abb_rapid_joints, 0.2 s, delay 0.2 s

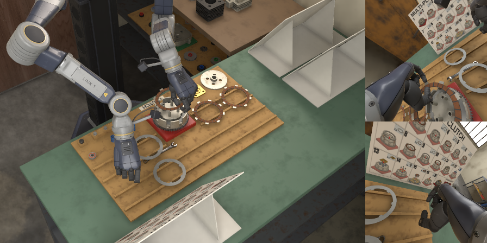R joints 39 88 -126 77 50 -45 92, 601 -292 92, 0 1 -100, 91 -42 0, 13, tips 17 27 107, 18 66 107, 6 44 74, -10 40 66, -21 39 59. L joints -40 23 3 92 -24 -81 33, 497 -30 135, 7 -1 -100, -100 0 -7, 5, tips 18 -32 107, 19 -60 108, 7 -45 63, -11 -43 56, -22 -42 51. Torso joints 632. Base. Camera 1306 -699 1303, -49 42 -76, 61 79 3
T_ROB_R: MoveAbsJ [39.5,88.5,-126.0,76.6,50.2,-44.9,92.2], vmax, fine, tool0;
T_ROB_R: g_MoveTo 13.1;
T_ROB_R: Set_thumb [17.5,27.1,106.6];
T_ROB_R: Set_index [17.8,66.5,107.2];
T_ROB_R: Set_middle [6.5,43.9,74.2];
T_ROB_R: Set_ring [-9.6,40.2,65.8];
T_ROB_R: Set_little [-21.2,39.2,59.3];
T_ROB_L: MoveAbsJ [-40.1,23.2,3.2,92.1,-24.3,-80.9,33.5], vmax, fine, tool0;
T_ROB_L: g_MoveTo 5.3;
T_ROB_L: Set_thumb [17.7,-31.8,107.0];
T_ROB_L: Set_index [19.2,-59.6,108.2];
T_ROB_L: Set_middle [6.6,-44.7,62.7];
T_ROB_L: Set_ring [-10.5,-42.7,55.6];
T_ROB_L: Set_little [-22.0,-41.8,50.7];
Set_torso [631.9];
Set_base [0.0,0.0,0.0];

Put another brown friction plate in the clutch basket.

T_ROB_R: g_MoveTo 13.5;
T_ROB_R: Set_thumb [17.4,26.8,106.3];
T_ROB_R: Set_middle [6.5,43.9,73.4];
T_ROB_R: Set_little [-21.4,39.6,59.0];
T_ROB_L: MoveAbsJ [-39.2,19.0,4.6,89.3,-21.1,-73.2,37.3], vmax, fine, tool0;
T_ROB_L: g_MoveTo 0.0;
T_ROB_L: Set_thumb [18.4,-37.0,103.7];
T_ROB_L: Set_index [19.3,-52.6,105.0];
T_ROB_L: Set_middle [6.6,-44.4,62.9];
T_ROB_L: Set_ring [-10.3,-42.6,55.7];
T_ROB_L: Set_little [-21.5,-41.7,50.7];
